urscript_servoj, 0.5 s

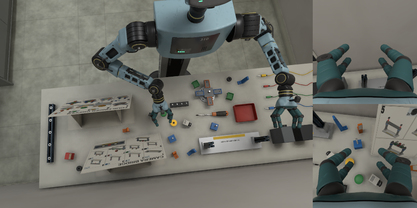R joints -8 48 -46 132 -14 -62 150, 383 -149 141, 70 11 -71, 15 -99 0, 59, tips 19 -38 131, 19 37 131, -19 38 131, -19 -37 131. L joints -32 36 31 121 77 -20 59, 497 417 347, 98 -13 -12, -13 -99 1, 69, tips 18 43 131, 19 -43 131, -19 -43 131, -19 43 131. Torso joints 841. Base. Camera 563 -216 1315, -23 3 -97, 11 99 1
servoj([-0.1439, 0.8416, -0.8026, 2.3062, -0.2427, -1.0804, 2.6222]) # right
rq_move(121) # right
set_thumb([0.019, -0.038, 0.131]) # right
set_index([0.019, 0.037, 0.131]) # right
set_middle([-0.019, 0.038, 0.131]) # right
set_ring([-0.019, -0.037, 0.131]) # right
servoj([-0.5586, 0.6304, 0.5413, 2.1134, 1.3525, -0.3532, 1.0305]) # left
rq_move(97) # left
set_thumb([0.018, 0.043, 0.131]) # left
set_index([0.019, -0.043, 0.131]) # left
set_middle([-0.019, -0.043, 0.131]) # left
set_ring([-0.019, 0.043, 0.131]) # left
set_torso([0.841])
set_base([0.000, 0.000, 0.0000])

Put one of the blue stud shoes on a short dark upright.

servoj([-0.1426, 0.8421, -0.8021, 2.3060, -0.2386, -1.0813, 2.6206]) # right
set_index([0.019, 0.038, 0.131]) # right
set_ring([-0.019, -0.038, 0.131]) # right
servoj([-0.4658, 0.6285, 0.3095, 2.1370, 1.0877, -0.5258, 1.2330]) # left
rq_move(96) # left
set_middle([-0.019, -0.044, 0.131]) # left
set_ring([-0.019, 0.044, 0.131]) # left
